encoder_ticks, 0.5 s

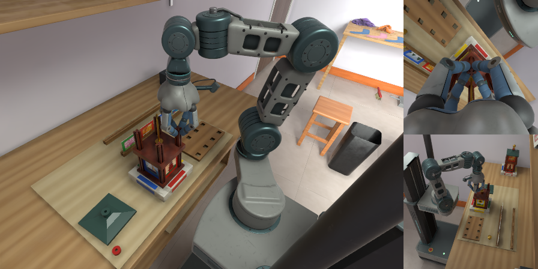R joints 54 -92 -17 115 -1 83 -53, 347 22 226, 0 0 -100, -7 100 0, 13, tips 0 -14 157, 17 0 157, 0 17 157, -15 0 157. Torso joints 576. Base. Camera 31 381 655, 40 -61 -68, -80 -60 8
2658,997,1851,3353,2031,2988,1439,13,0,-14,157,17,0,157,0,17,157,-15,0,157,576,0,0,2048

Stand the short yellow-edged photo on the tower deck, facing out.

2657,997,1851,3353,2031,2988,1439,30,0,-25,157,25,0,158,0,24,158,-26,0,157,576,0,0,2048
